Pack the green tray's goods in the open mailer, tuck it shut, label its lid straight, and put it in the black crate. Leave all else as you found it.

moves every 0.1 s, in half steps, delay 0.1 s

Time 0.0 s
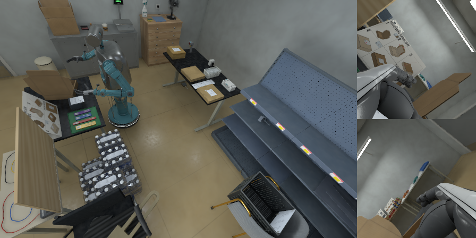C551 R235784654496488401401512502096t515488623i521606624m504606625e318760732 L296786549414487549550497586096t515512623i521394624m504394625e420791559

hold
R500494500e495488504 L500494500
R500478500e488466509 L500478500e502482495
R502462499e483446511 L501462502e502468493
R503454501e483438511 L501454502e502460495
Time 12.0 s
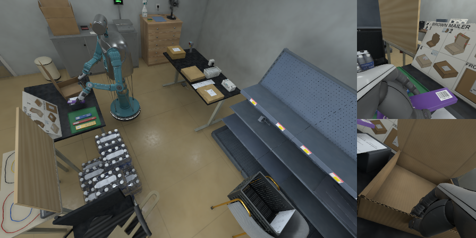C551 R277822601509598481410500457000t513543623i521552625m504558623e300785693 L289807520431572490487501599019t516477624i515429625m507456568e390783567

R510500494
hold
Rt512534480m501489496
hold
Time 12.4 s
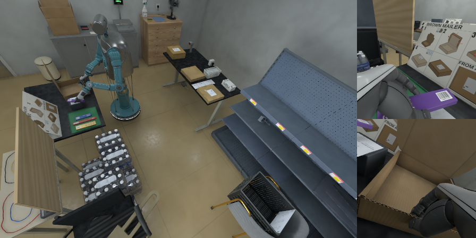C551 R280822600507598481407500462000t513543623i521552625m504558623e302785691 L288807522431572492489501599019t515476624i515429625m507456568e390783567

hold
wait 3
R500500504497512499500 L499500498
R501500508497522499500
hold
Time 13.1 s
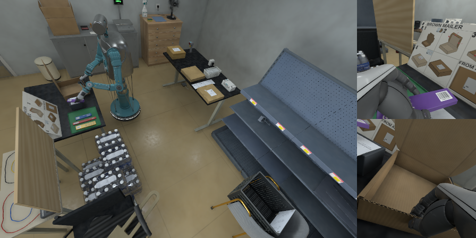C551 R279822600506598480405500467000t513543623i521552625m505558624e302785691 L288807522431572492489501599019t515476624i515429625m507456568e390783567

R501500502500506500500t513534480m500487494
hold
hold
Rt510527486i498481490m500490495 L484506524500510500500
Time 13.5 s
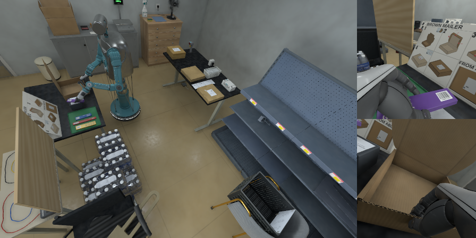C551 R280822601505598480404499472000t513543623i521552625m505558624e305786690 L288807521431572492489501599019t515476624i515429625m507456568e390783566

Rt504509497i499493498m500497499 L464512546499522498500e491498495
Rt500499500i500501500m500501500 L449510563499530498500e486498491
R500498500t500499500i500501500m500501500 L444506571500534500500t501495499i501505499e479498491
R500488500t501499499i500502499m500502500e491498499 L441502575500536500500e473498491
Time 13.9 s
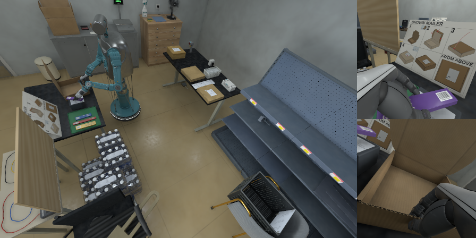C551 R280822601505598480404499472001t513541624i521553626m505560624e304786690 L280809532431572503506501600019t515476624i515429625m507456568e388783566

R496472501499500498500t501499500i500502500m500502500 L441502575499536498500t501494499i501506499e468496491
R484442504497500497500t501493500i500507500m500506500 L441502575501536497500t501493499i501507499m500500499e463494489
R467420509492498497500t502484501i500514500m500512501 L441502575502536499500t501492499i501508499m500499498e460492490
R439420515487496494500t502484501m499510501 L439502575500534500500m500499498e456492492
